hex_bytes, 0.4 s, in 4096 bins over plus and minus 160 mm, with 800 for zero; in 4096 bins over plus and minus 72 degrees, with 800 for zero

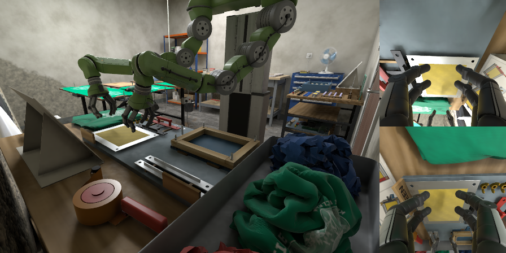R -426 248 899, 26 94 -22, 65 0 76, 50, tips 18 -33 147, 18 33 147, -18 33 147, -18 -33 147. L -215 247 720, -26 94 22, -64 0 -77, 49, tips 18 33 146, 18 -32 146, -18 -32 146, -18 33 146. Base. Camera 356, 0 33 94, 100 1 0

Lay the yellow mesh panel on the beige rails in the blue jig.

8398068518008008009AF80080080080080080080080080080080080080280685E80680080D9C0800800800800800800800800800800800800800800800
